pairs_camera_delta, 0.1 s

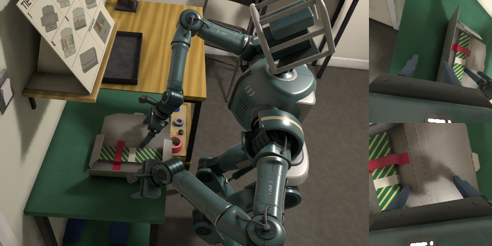R -155 36 1316, -54 58 60, 2 -71 70, 109. L -154 199 1083, -56 33 76, 3 -91 42, 60. Base. Camera 989, 10 -70 -71

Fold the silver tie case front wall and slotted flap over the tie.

R: position x=-2 y=+9 z=+9 rotation rx=+0.0 ry=+0.5 rz=-0.5 | L: position x=-1 y=-27 z=+32 rotation rx=+7.4 ry=+1.0 rz=+0.8 grip=+1
